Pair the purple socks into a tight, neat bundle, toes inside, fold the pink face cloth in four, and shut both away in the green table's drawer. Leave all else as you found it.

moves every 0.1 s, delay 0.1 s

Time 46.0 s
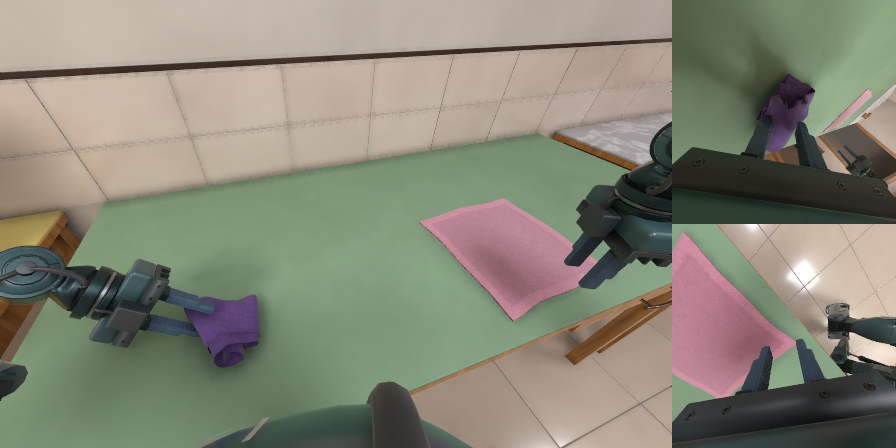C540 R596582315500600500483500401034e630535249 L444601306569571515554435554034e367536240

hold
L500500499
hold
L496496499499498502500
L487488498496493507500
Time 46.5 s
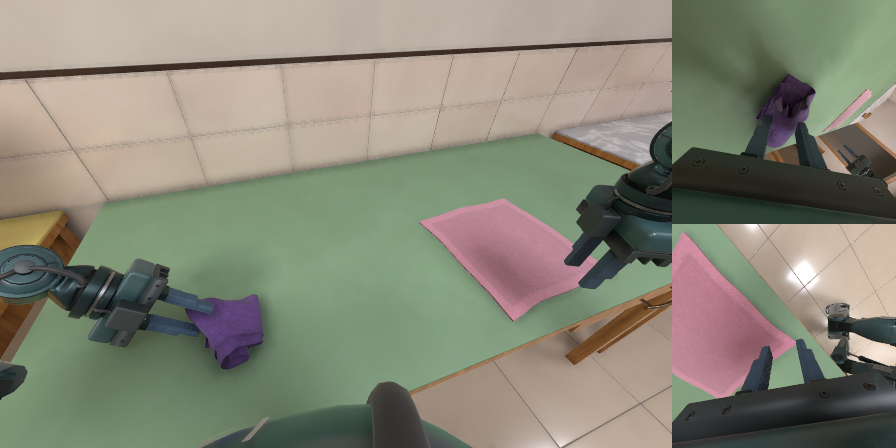C540 R596582315500600500483500401034e630535249 L444601306569571515554436554034e367536240

L483481501493489511500e501495487
L484479509491486514500e500499501
L489482521490484515500e499503523
L496488531489483516500e499510546
L502490537489483516500
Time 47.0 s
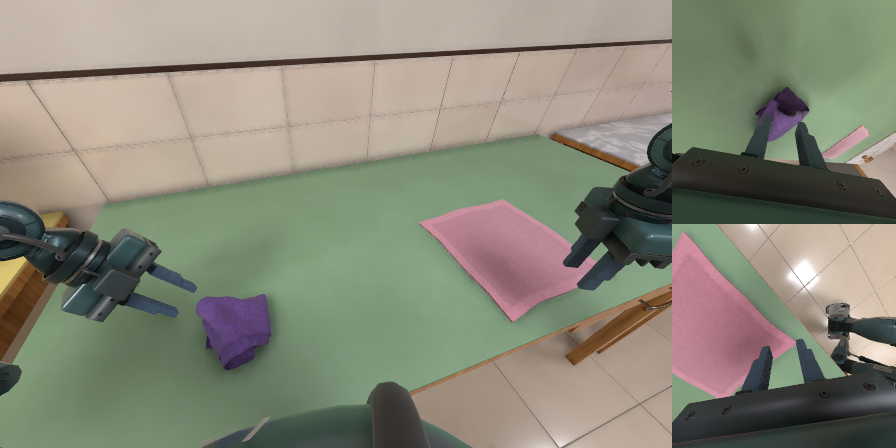C540 R596583315500600500483500401034e630535249 L437592312547587517551458575034e368535240

L503489540490483516500
L503490539490483515500
L502490538490483515500
L502489538490483516500
L503489538490483516500
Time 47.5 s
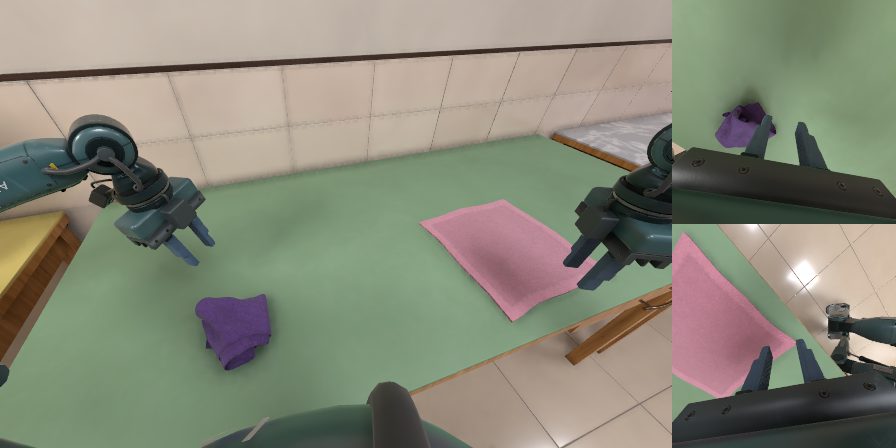C540 R596583315500600500483500401034e630535249 L438586333516598508532487594034e374544274

L503491530492487513500
L501496514496494507500
hold
hold
L500500499501500500500
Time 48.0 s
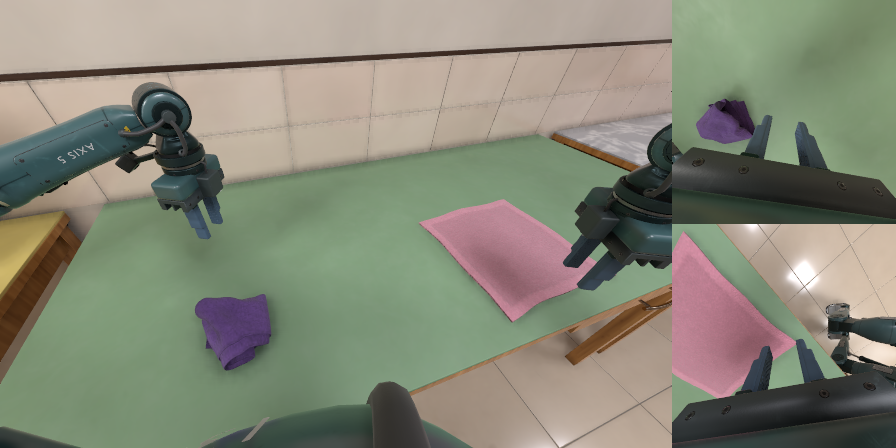C540 R596583315500600500483500401034e630535249 L439583343500600499517500598034e386545293

hold
L500500500
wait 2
B500499500
B500497501
B501494503
